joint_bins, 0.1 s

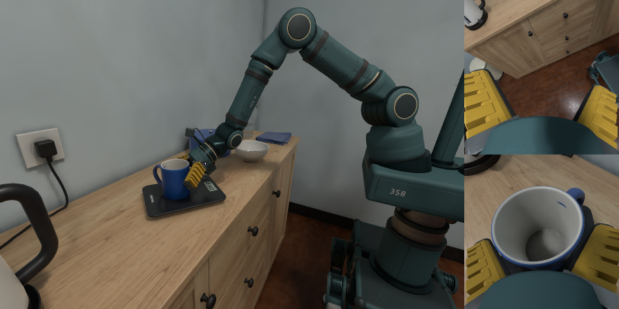R joints 54 35 -10 104 138 37 14, 439 -684 73, 74 -44 -52, -51 -86 0, 87. L joints -10 29 -9 96 40 67 37, 546 45 298, -10 -78 -62, -83 41 -39, 87. Torso joints 97. Camera 869 -296 360, -83 -42 -36, -46 89 3

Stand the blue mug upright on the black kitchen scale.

129 122 127 136 127 131 127 255 128 128 128 128 128 128 128 254 128
